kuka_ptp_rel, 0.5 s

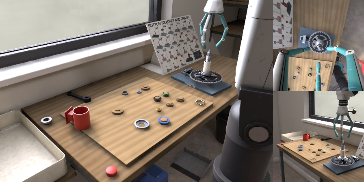R joints 63 122 -91 94 -77 65 16, 166 -691 214, 1 0 -100, -69 72 -1, 69, tips 0 -42 199, 36 20 199, -35 21 199. Torso joints 501. Base. Camera 76 456 532, 33 -82 -46, -93 -37 0

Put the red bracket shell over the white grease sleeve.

PTP_REL {A1 -2.42, A2 -7.67, A3 6.38, A4 9.68, A5 -6.54, A6 1.35, A7 21.18}
GRIP(70.2)
